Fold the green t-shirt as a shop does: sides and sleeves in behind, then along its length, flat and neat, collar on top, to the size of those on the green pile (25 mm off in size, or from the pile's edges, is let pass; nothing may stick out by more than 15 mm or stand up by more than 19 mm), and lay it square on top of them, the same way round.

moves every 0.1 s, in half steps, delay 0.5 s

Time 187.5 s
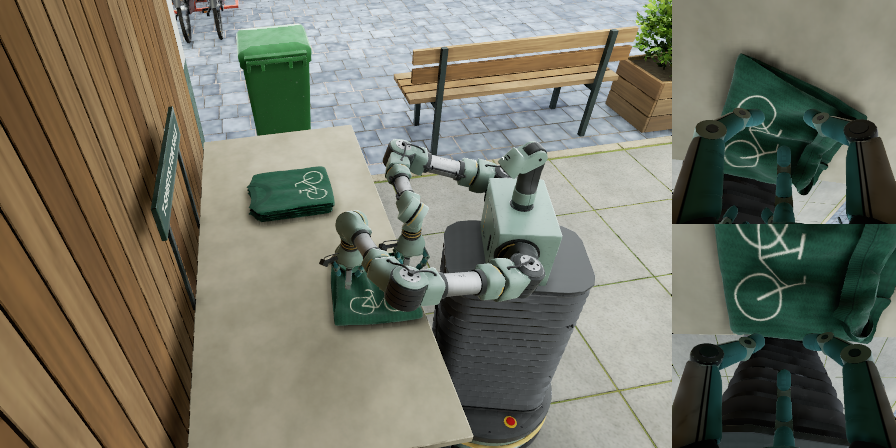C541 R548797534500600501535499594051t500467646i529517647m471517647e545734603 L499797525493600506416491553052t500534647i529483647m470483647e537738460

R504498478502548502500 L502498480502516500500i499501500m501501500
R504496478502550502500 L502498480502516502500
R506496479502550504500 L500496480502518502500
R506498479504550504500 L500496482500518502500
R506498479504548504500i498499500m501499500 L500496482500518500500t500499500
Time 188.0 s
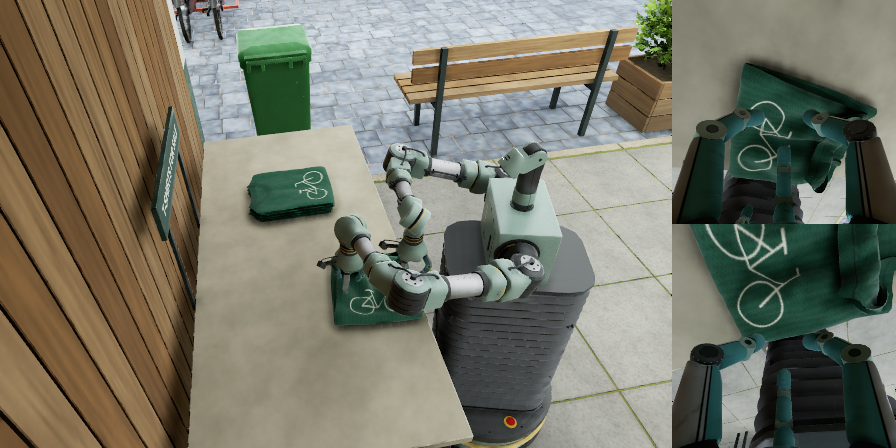C541 R549797529500600504564497577050t500467646i529517647m471516647e545734597 L498797521494600507422491562051t500533647i529483647m471483647e538738457

R506498479504548502500t500501500i499500500m501500500 L502498482500516500500
R506500479502548504500 L502498482502516500500
R504500478502550504500 L502500482502516500500
R506504481502550504500i499499500m501499500 L500502482502516502500t500499500i499500500m501500500
R504504480502550504500t500501500i500499500 L502506482500516502500
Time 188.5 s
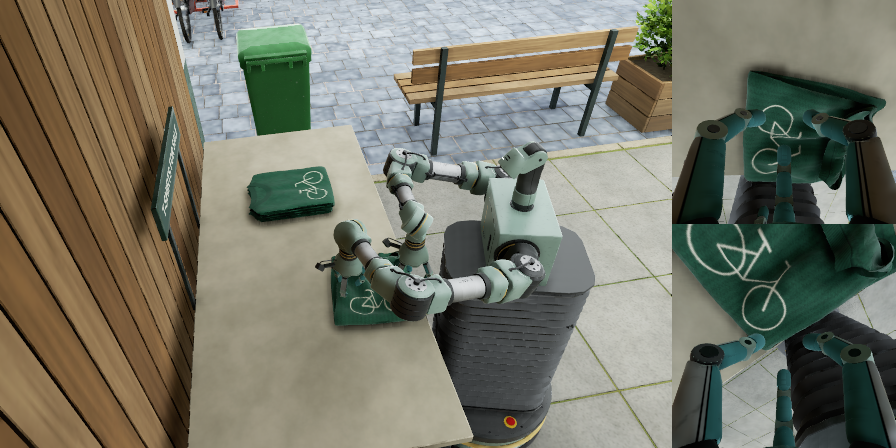C541 R550797525500600506586498551050t500467646i529516647m471516647e545735592 L498797517494599509430490571050t500533647i528484647m471484647e540738453

R504506480502550504500 L502508482500516502500
R504508480502548504500 L502508484500518500500
R506510483504548504500 L502510484502518500500
R506514483504548504500 L500512484502518500500
R506514483503550506500 L502514486502516502500
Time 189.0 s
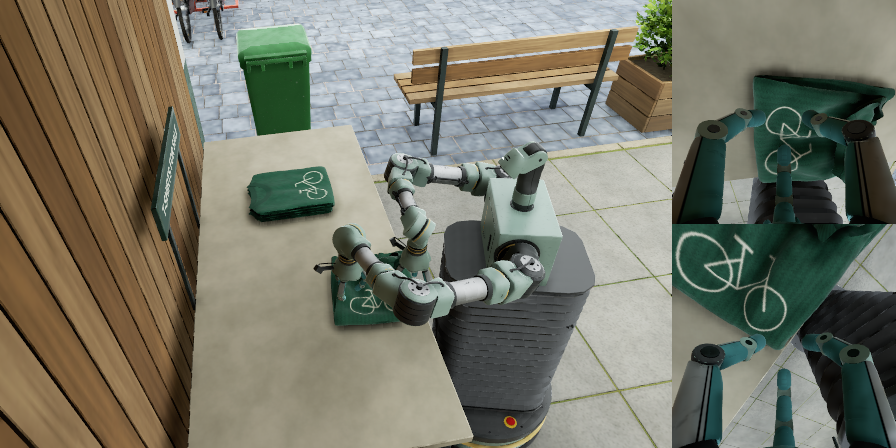C541 R550798520499600507598499520048t500468646i527516647m472516647e545736586 L498798513495599511438489578048t500532647i528484647m472484647e541739450

R504516484501550506500 L502514486500516502500
R504516484501550506500i498500500m501500500 L502516486500516502500t500499500i499501500m501501500
R506518487501548506500t500501500i499500500 L501516488500516502500
R506518487501548506500 L501516488502516502500
R506518487501548506500e498532480 L501516488502516502500
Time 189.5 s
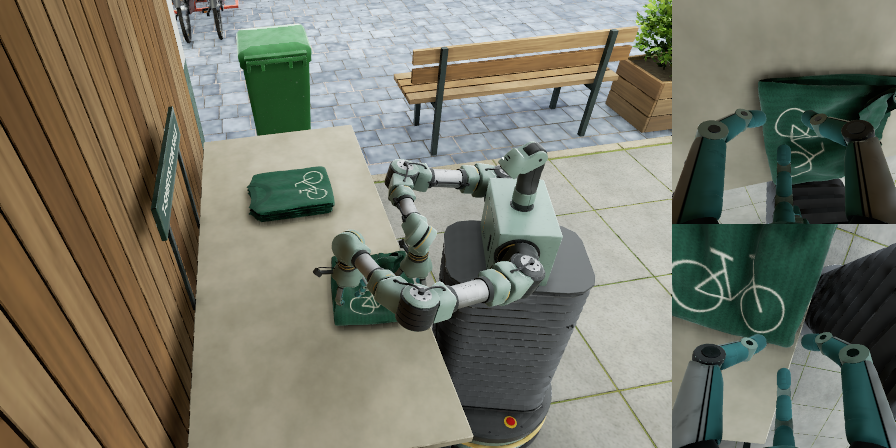C541 R551800516499600510599502487047t500469646i528515647m473515647e545739581 L498800510496599512448488585047t500531647i527484647m472484647e542740447

R504516486501548506500i499499500m501499500 L501518488502518500500
R503516488503550506500i499500500m500499500 L501518490502518500500
R503518490503550506500 L501518492502516500500
R505518491503550506500 L501516492502516502500
R505516491501548506500i499499500m501500500 L503514492502516502500t500499500i499500500m501500500
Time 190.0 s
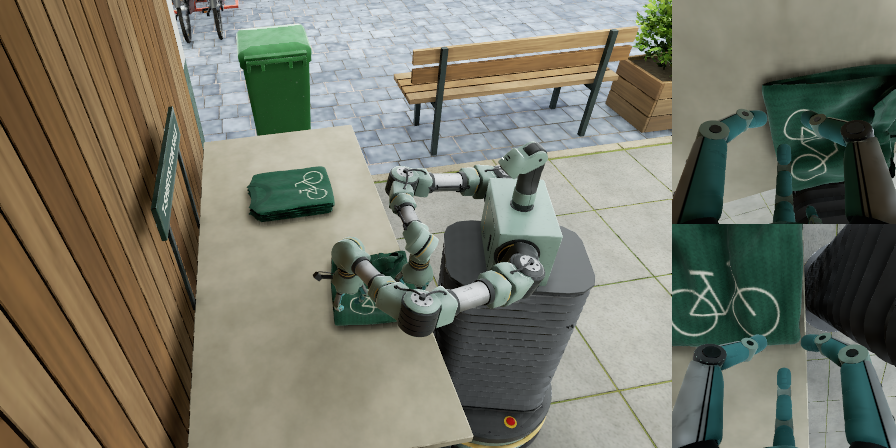C541 R551804513499599511589506455045t500469646i527515647m474515647e545742577 L498804507496599513458487590045t500531647i527485647m473485647e543742444

R505514492501548508500t500501500i500499500 L503514492500516502500
R503512494501548508500 L503512494500516502500
R503512494501548508500 L500510496502516502500
R503510494501548508500i499500500 L500510496502518502500i500501500m501501500
R502508496503550508500i500501500 L502508496502518502500
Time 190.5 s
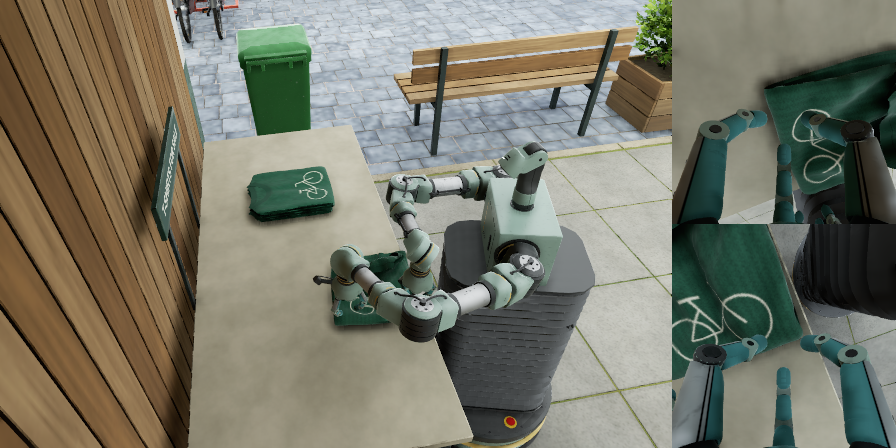C541 R551808510499599514569511428044t500469646i526515647m474514647e545747573 L497808505497599515468485594045t500530647i526485647m473485647e544745442

R504506498503550508500 L502506496502518502500
R502504498501548508500 L502502498502516502500
R504502500501546508500 L502500500502516502500
R502498500501534506500
Ri500499500
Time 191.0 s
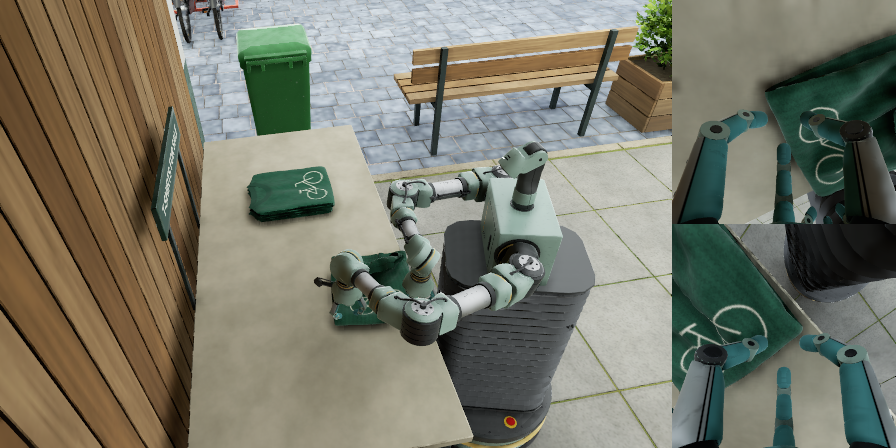C541 R552811509498599515541514410043t500470646i525514647m475515647e546751570 L497811504498599516480484597043t500530647i526485647m474485647e544746441

hold
hold
hold
hold
hold
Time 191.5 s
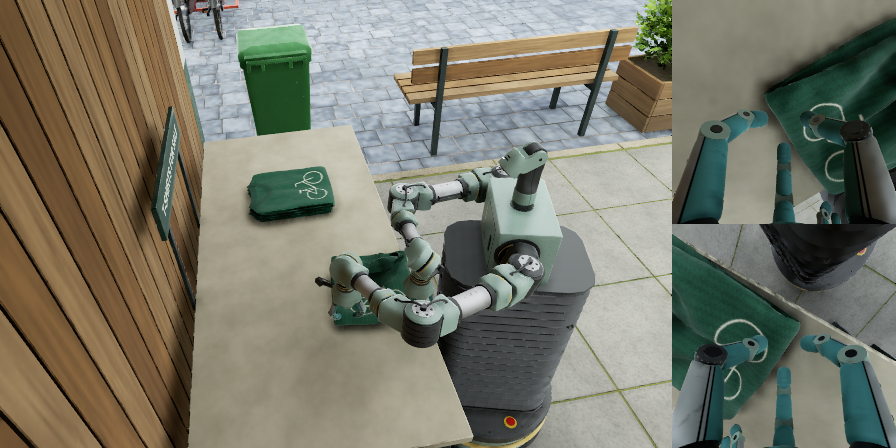C541 R552812508498599517512517402043t500470646i525515647m475515647e546753568 L497812503498599517490483598043t500530647i526486647m475486647e544747440

hold
R504498504 L504496504
R503498506 L503496506
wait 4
R502504500 L502504500
R502512500 L502512502
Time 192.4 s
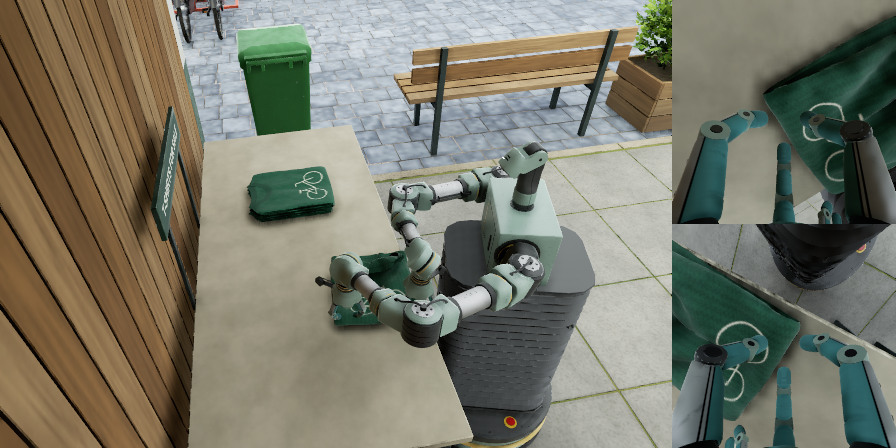C541 R552812509498598517510517402043t500470646i525514647m475515647e546753568 L497812503498598517490483598043t500530647i526486647m475486647e544747440

R502520500498500500500 L502520500498500500500
R502526500 L504526500
R502530502 L504530500
R500534502 L504534502
R500536502 L502536502
R502538500498500500500 L502536500498500500500
R502536500 L502534500
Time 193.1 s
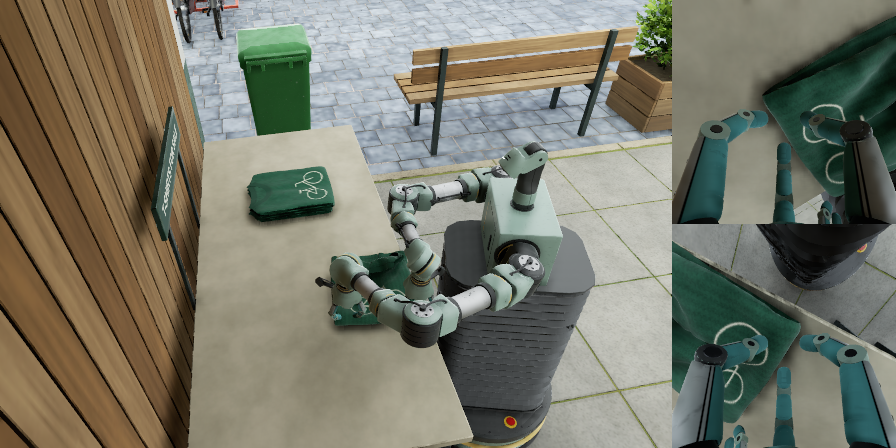C541 R552813509498598517510517402043t500470646i525514647m475515647e546755568 L497813504498599517490483598043t500530647i526486647m475486647e544748441

R502532500 L502532500
R500528502 L502528502
R500522502 L502522502
R502516500 L502514502
R502506500
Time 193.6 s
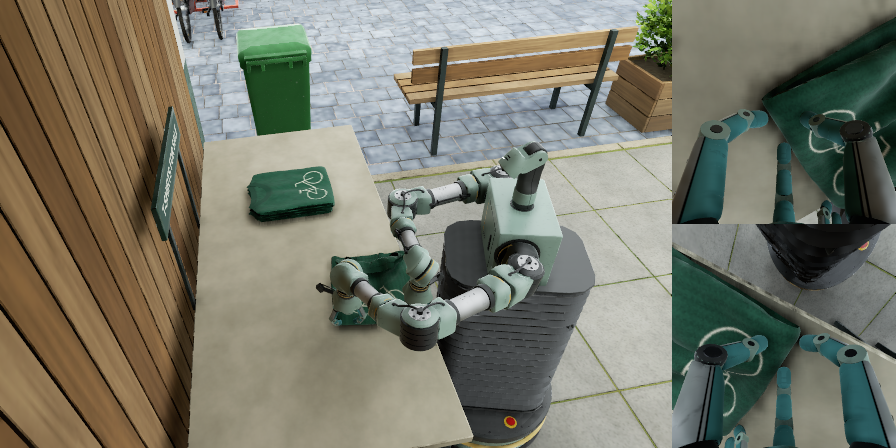C541 R551820509499599517510517402043t500470646i525514647m475515647e546760569 L497820503499599516490484598043t500530647i526486647m475486647e543752441

hold
hold
Rt500501500
hold
Rt500503500i498499500m502499500 Lt500499500m501501500
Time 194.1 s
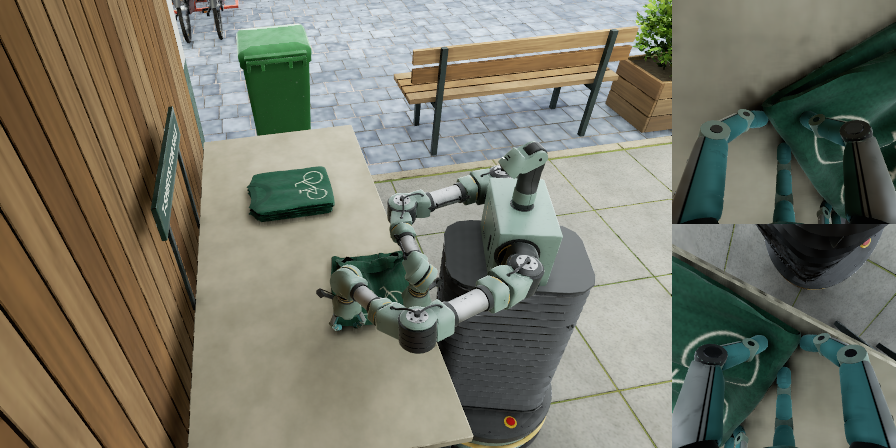C541 R551826509499599516510516402043t500470646i525514647m475515647e546764569 L497826503499599516490484598043t500530647i526486647m475486647e543755441

Rt500506498i491495497m508495497 L502498500t500494498i493503498m508504497
Rt500512496i483491493m516491493 Lt500489496i487507495m514508494
Rt500515494i481489491m519489491 Lt500487495i484509493m516509492
Rm514492494 Lt500488496i486508494m514508494
Rt500507498i494497498m506496498
R502498500t500503500i499500501m501499501 L502496500t500494499i496503499m504503499
Rt500501501i501501502m499500502 Lt500496500i499501501m501502501
R502498498t500503500i499500501m501499501 L502498498t500495499m501502500
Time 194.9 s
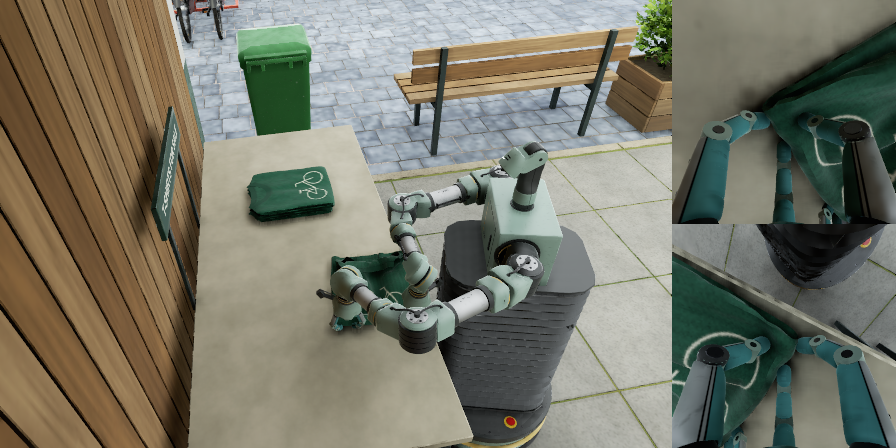C541 R551827509499599516510516402028t500475645i518510644m482511644e546764569 L497827503499599516490484598031t500525645i520488645m481489645e543755441

Ri498498500m502498500 L502498498t500495499m501502500
Rt500502500i499499500m501499500 Lt500497499i501500501m500501501
Rt500501501i501500501m499500501 Lt500498500i503499502m498500502
Rt500502500 Lt500497499i501501501m499501501
L502498500
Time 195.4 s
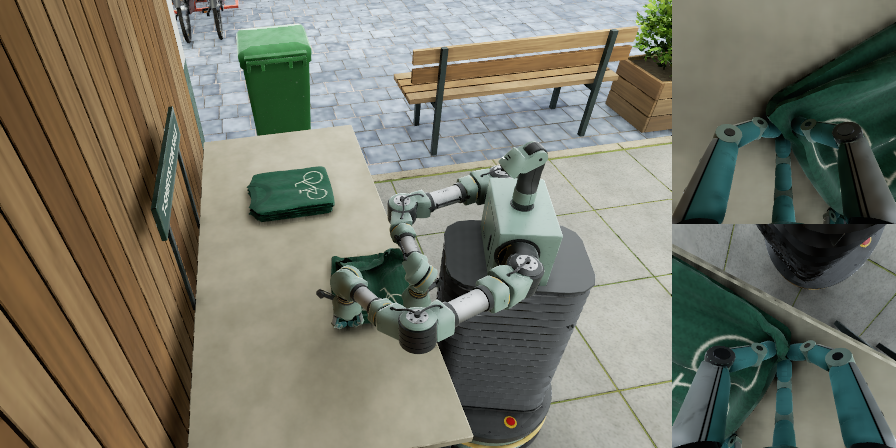C541 R551827508499599516510516402012t500482644i510506642m490506642e546764569 L497826503499599516490484598010t500518644i509494641m491494641e543755441

R502500500t500506498i496497498m504497498 Lt500493498i495504498m505504498
Rt500508497i493495496m507496496 L502498500t500489496i491506495m509507495
R502498498t500513494i486492492m513492492 L502498498t500483492i484510490m516511489
Rt500517492i483490489m517490489 Lt500481490i483511488m517512487
Rt500515493 Lt500484492i488509492m513510491
Ri486491491m515492491 Lt500486493i491507494m510508493
Rt500512494i487492492m513492492 Lt500488495i493506496m508507495
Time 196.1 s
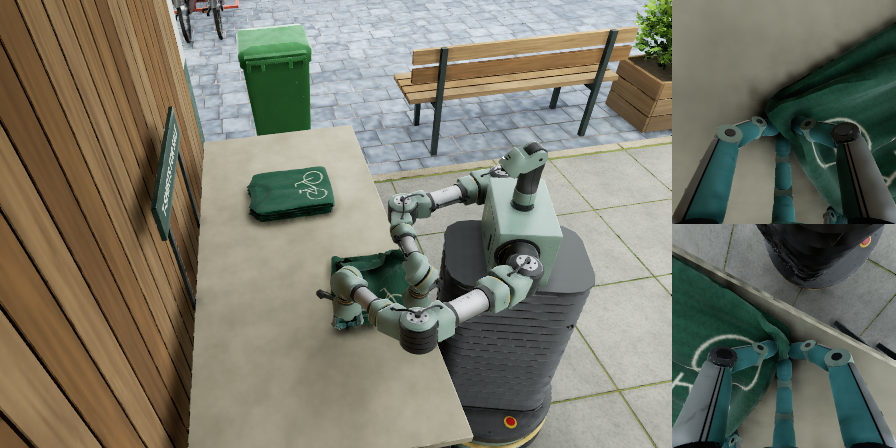C541 R551826508499599516510516402012t500483645i511507644m489507644e546764568 L497826503499599516490484598012t500518645i510493643m491493643e543755441

Rt500510495i489493493m511493493 Lt500489496i494505497m506506496
Rt500509496i490494494m510494494 Lt500490496i496504498m505505497
Rt500508497i492495496m508495496 Lt500492497i497504499m503504498
Rt500507497i493495496m507496496 Lt500494498i500502500m501503500
Rt500512494i487492492m513492492 Lt500492496i497504498m503505497
Rt500514493i485491490m515491490 Lt500491496m504505497
R502500500t500521488i478486482m523487482 L502500500t500486494i491508494m510508493
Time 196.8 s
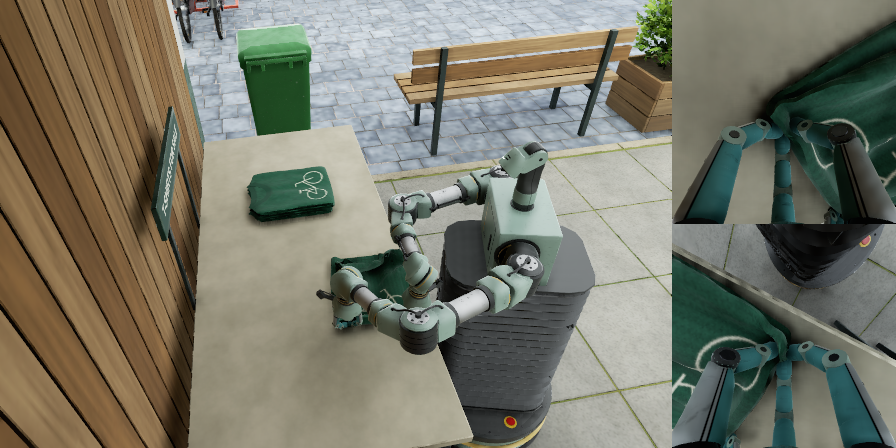C541 R551826508499599516510516402007t500485645i508506643m491505643e546764568 L497826502499599516490484598005t500515646i506494643m495494643e543755441

Rt500523487i475485480m525485480 Lt500481490i485511489m515511488
Rt500523486i475485479m526485479 Lt500476486i479515483m521515482
L502500498t500475485i477515481m523516480
R504500498 Lt500475484m523516479
Li477515480
L502500498t500475484
R502498500
R502498500
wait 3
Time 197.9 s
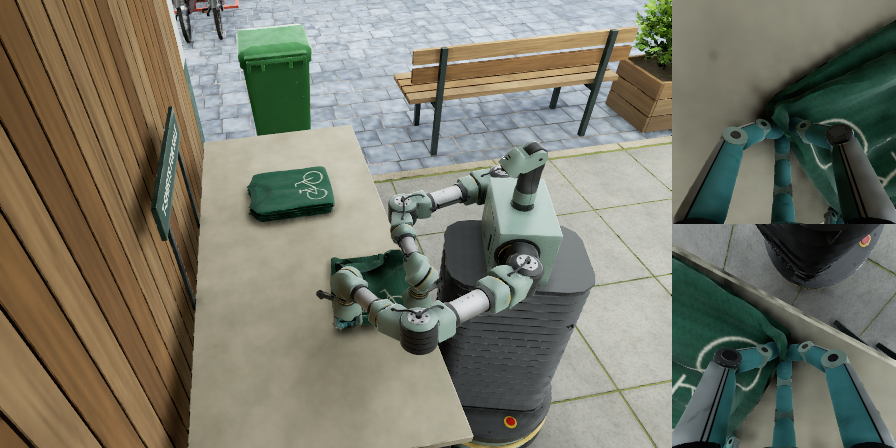C541 R551826507498599516510516402006t500487645i508505643m492505643e546764568 L497826502499599516490484598003t500514646i506495642m496495643e543755440

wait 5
R502494502 L502492502
R502486504 L502486504
R501478506 L501478506
R501472508 L503472508
R503466510 L503466510
R503464512 L503462512
R503460512 L501458512
R500460514504500500500 L500458514502500500500
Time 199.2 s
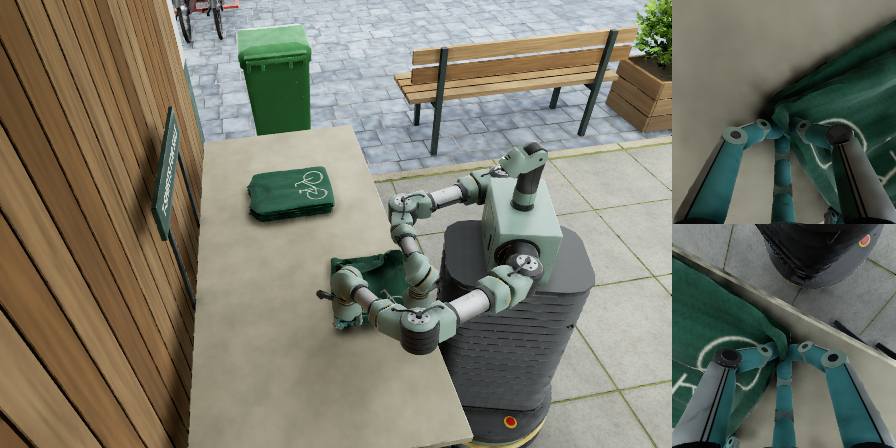C541 R551826507499599516510516402006t500487645i508505643m492505643e546764567 L497825502499599516490484598003t500514645i506495642m496495643e544755440

R500458514506500501500 L500458514506500501500
R500458516508500501500 L500456516508500501500
R502458518508500501500 L500458516508500503500
R502458520508500501500 L500458518508500503500
R502460520508500501500 L500460520506500501500
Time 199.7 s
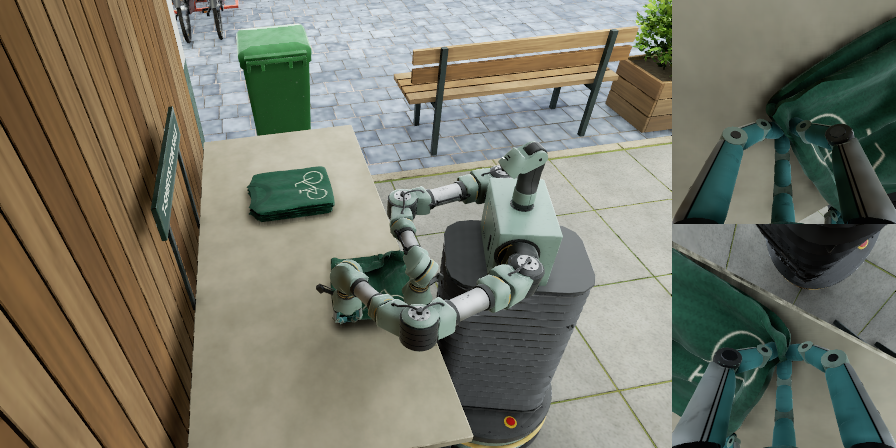C541 R551820509499599516510516402006t500487645i508505643m492505643e546759569 L497820504499599516490484598003t500514645i506495642m496495643e543751441

R500462520 L500462520506500501500
R500466518506500501500 L500464520506500501500
R500468518506500501500e502480504 L502468518506500501500
R502472516506500501500 L502470516506500501500
R500476514 L502476514
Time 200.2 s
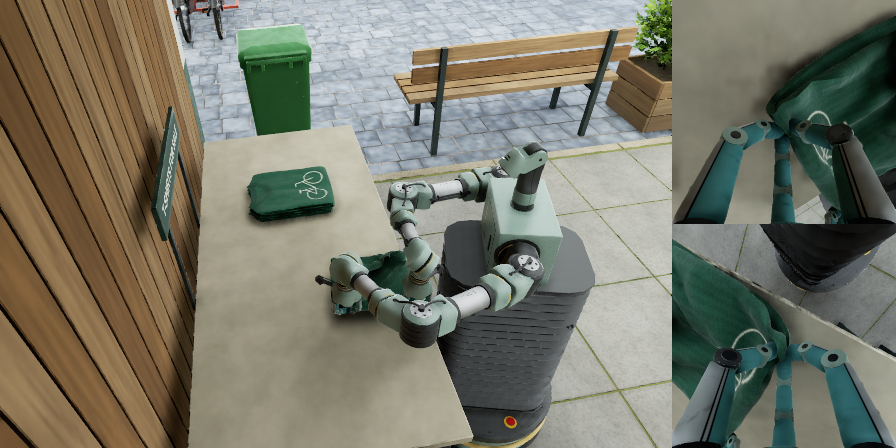C541 R551812512498598520510520403006t500487645i508505643m492505643e546752570 L497812506498598520490480597003t500514645i506495642m496495643e544749441

R503484510504500500500 L501482510
L501490506502500500500
L502494504
R502496502 L502496502
hold
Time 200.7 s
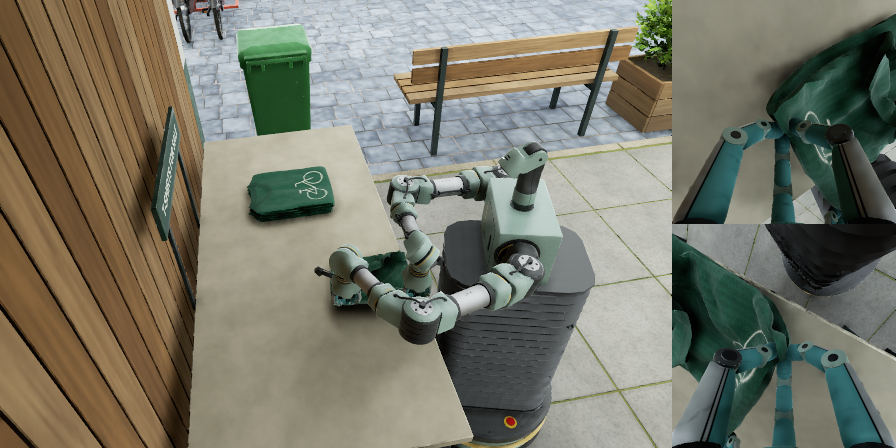C541 R550806515498597524510524403006t500487645i508505643m492505643e546747571 L497806510498597524491476597002t500514645i506495642m496495643e543746442

hold
hold
hold
hold
hold
hold
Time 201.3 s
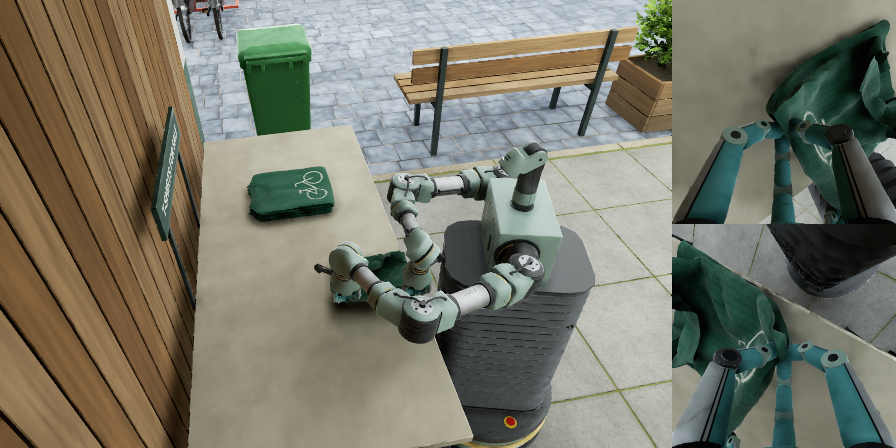C541 R550804516498597526510526404006t500487645i508505643m492505643e546745571 L497804511498597526491474596002t500514645i506495642m496495643e543746442

R503492508 L501490506
R502484514502500500500 L501482512502500500500
R502476520 L502476520
R502472522504500500500 L501472524504500500500
R501470524504500500500 L501468526504500500500
R501468526504500500500 L501466526504500500500
R501464530506500501500 L501462528506500501500
R500462532506500501500 L501460530
R500458534506500501500 L500458534506500501500
R500456536506500501500 L500456536506500501500
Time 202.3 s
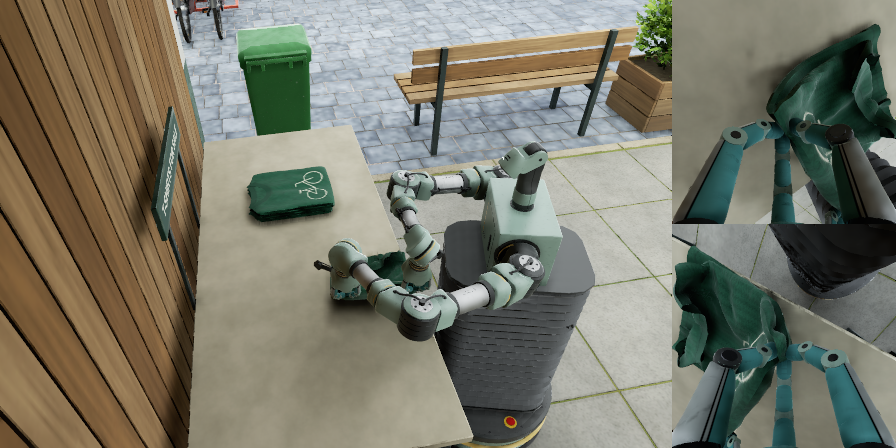C541 R550801519497596527510527404006t500487645i508505643m492505643e546743573 L496801513498596527491473596002t500514645i506495642m496495643e543745444

R500454538506500501500 L500454538508500501500
R500454538508500501500 L500454538
R498452538 L500452538506500503500
R499452540506500501500 L497450540506500503500
R497450540506500501500 L499450540506500501500
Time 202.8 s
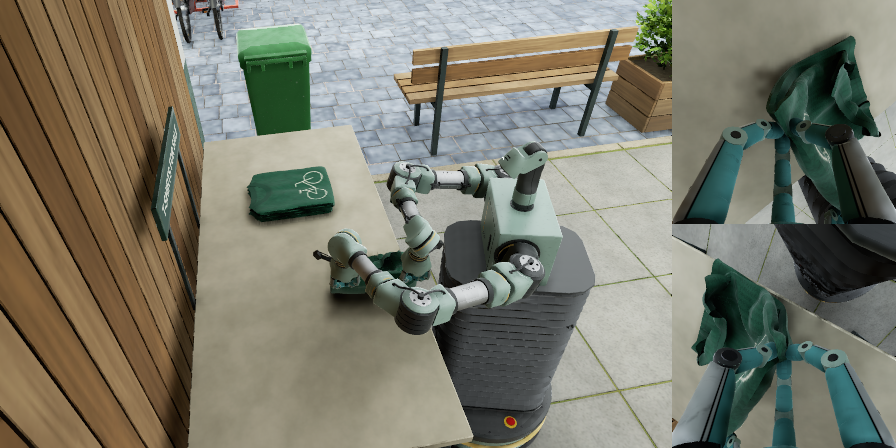C541 R550795524497595530509530405006t500486645i508505643m492505643e547737576 L496795519497595530491470595002t500514645i506495642m496495643e542742447

R497450540506500501500 L499450542506500501500
R497452540506500501500 L497452540
R499452540 L497452540506500501500
R499454540506500501500 L498452538
R500454538 L500454538506500501500
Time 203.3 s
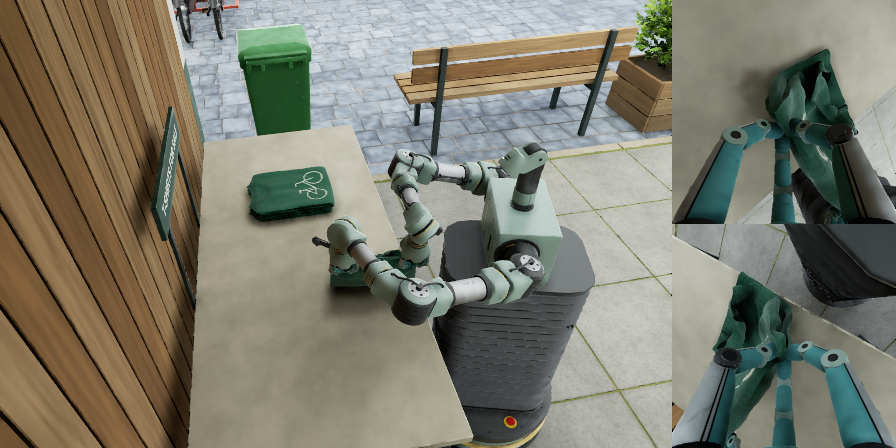C541 R549786531497594534509534407006t500486645i508505643m492505643e548729581 L495786526497594534491466594002t500514646i506495642m496495643e540739451

R500456536506500501500 L500456536
R498458534 L500456534504500500500
R498460532504500500500 L498458532504500502500
R498462532504500500500 L498460532504500502500
R499464530504500500500 L499466530504500500500
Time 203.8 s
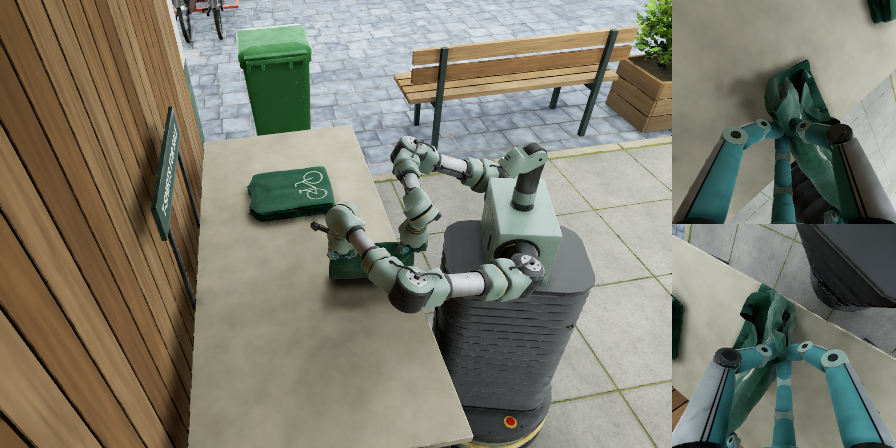C541 R548777539496593537509537408005t500486645i508505643m492505643e551720587 L494777534497593537491462592002t500514646i506495642m496495643e539735457

R499468526504500500500 L499468526
R499470524 L499470524504500500500
R502474520 L500474520
R502480516502500500500 L500480514
hold
